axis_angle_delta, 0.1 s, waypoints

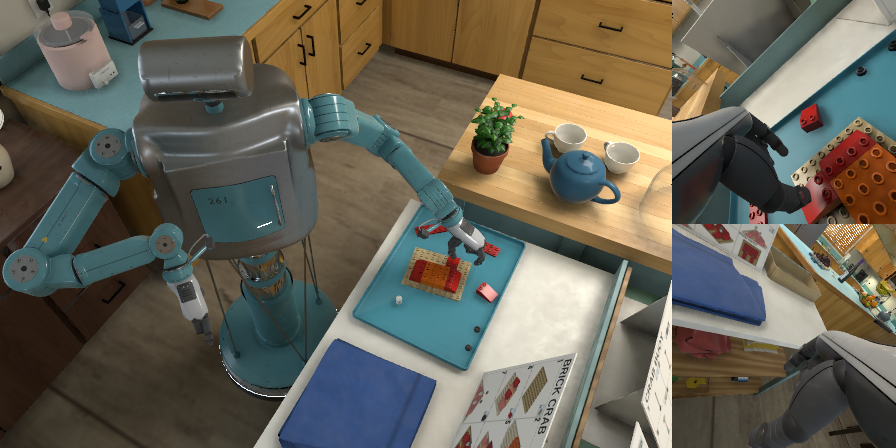R 352 -122 983, 0 0 -100, 99 16 0, 54, tips 15 0 124, 16 95 125, 6 43 74. L 246 553 873, 0 0 -100, -56 -83 0, 29, tips 16 -16 125, 15 -77 125, 7 -43 74. Base. Camera 1050 115 2130, -62 8 -78, 19 98 -6

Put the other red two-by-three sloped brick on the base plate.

right position: 0.0 0.1 0.0; gripper: 5.5; thumb: 0.0 0.0 0.0; index: 0.0 0.0 0.0; middle: 0.0 0.0 0.0
left position: 0.1 0.1 0.6; rotation: 0.12 0.08 -0.99 0.3; gripper: 2.9; thumb: 0.1 0.1 0.0; index: 0.1 0.0 0.0; middle: 0.0 0.0 0.0
base: 0.0 0.0 0.0
